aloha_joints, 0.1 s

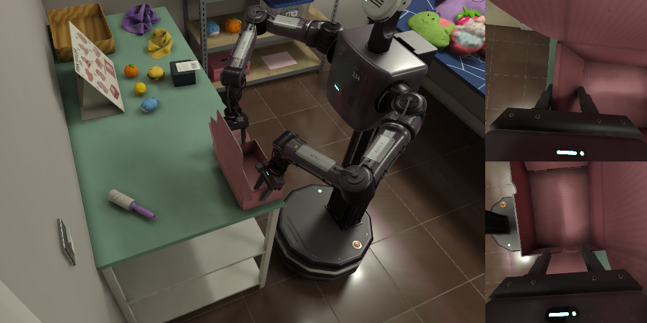R joints 91 50 -110 101 -58 7 -129, 471 -168 872, 2 28 -96, 100 0 2, 61. L joints 72 31 -97 105 -69 -41 -21, 468 73 834, 40 -1 -92, 0 -100 1, 47. Torso joints 741. Base. Camera 926 847 2015, -29 -60 -75, -92 39 4
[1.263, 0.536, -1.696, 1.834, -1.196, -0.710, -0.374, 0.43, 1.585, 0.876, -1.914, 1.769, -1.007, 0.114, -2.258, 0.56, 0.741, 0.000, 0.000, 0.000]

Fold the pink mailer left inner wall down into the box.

[1.252, 0.526, -1.691, 1.758, -1.203, -0.621, -0.424, 0.37, 1.562, 0.854, -1.930, 1.740, -1.002, 0.114, -2.267, 0.58, 0.739, 0.000, 0.000, 0.000]
